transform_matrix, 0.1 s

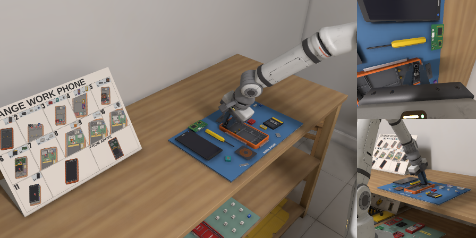R 633 -37 39, 36 -19 -91, 87 -28 40, 14. Camera 306 948 775, 39 -72 -58, -88 -47 0
matrix: 0.329 0.873 0.359 0.633 0.942 -0.276 -0.191 -0.037 -0.067 0.401 -0.914 0.039; gripper: 0.014

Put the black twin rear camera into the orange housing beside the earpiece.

matrix: 0.329 0.873 0.359 0.635 0.942 -0.276 -0.191 -0.038 -0.067 0.401 -0.914 0.034; gripper: 0.013
